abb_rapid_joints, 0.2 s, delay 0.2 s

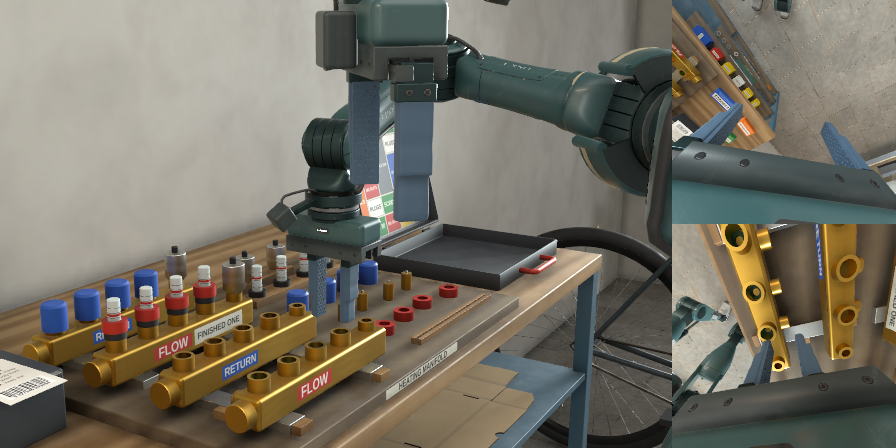R joints 108 53 -117 108 -84 75 6, 442 -255 105, 1 0 -100, 71 -70 1, 32. L joints 134 33 -119 74 -55 98 -146, 504 231 362, 0 0 -100, 0 100 0, 110. Torso joints 420. Base. Camera 660 817 480, -20 -95 -24, -98 20 0
T_ROB_R: MoveAbsJ [107.8,53.4,-116.7,107.7,-83.8,75.3,5.8], vmax, fine, tool0;
T_ROB_R: g_MoveTo 31.7;
T_ROB_L: MoveAbsJ [134.0,32.9,-118.9,73.9,-55.2,98.3,-145.7], vmax, fine, tool0;
T_ROB_L: g_MoveTo 110.0;
Set_torso [419.7];
Set_base [0.0,0.0,0.0];

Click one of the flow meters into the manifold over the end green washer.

T_ROB_R: MoveAbsJ [110.0,62.0,-118.9,99.0,-82.8,77.6,-11.3], vmax, fine, tool0;
T_ROB_L: MoveAbsJ [133.9,33.0,-118.9,74.0,-55.2,98.2,-145.7], vmax, fine, tool0;
Set_torso [420.7];
Set_base [0.0,-0.1,0.0];
